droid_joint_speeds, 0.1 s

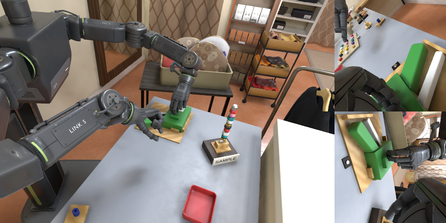R joints 91 78 -98 138 45 -46 -2, 472 -224 128, 60 -27 -76, 41 91 0, 12, tips 13 22 104, 13 56 105, 5 37 63, -8 34 55, -18 32 50. L joints 85 13 -94 56 126 -75 -80, 554 -8 60, -1 0 -100, 44 90 0, 20, tips 13 -22 105, 20 -54 106, 6 -55 106, -8 -34 56, -18 -33 50. Torso joints 658. Base. Camera 439 -676 585, 9 77 -63, 100 -6 8

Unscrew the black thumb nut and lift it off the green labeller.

[0.01, 0.00, 0.01, 0.00, 0.02, -0.01, -0.01, 0.85, 0.000, 0.000, 0.000, 0.000, 0.000, 0.000, 0.000, 0.000, 0.000, 0.000, 0.000, 0.000, 0.000, 0.000, 0.000, 0.20, 0.48, -0.35, 0.94, -0.11, 1.12, 1.31, 0.96, 0.009, -0.075, -0.030, -0.004, 0.032, -0.009, -0.002, 0.031, -0.012, 0.000, 0.000, -0.011, -0.006, 0.000, -0.013, -0.005, 0.000, 0.000, 0.00]
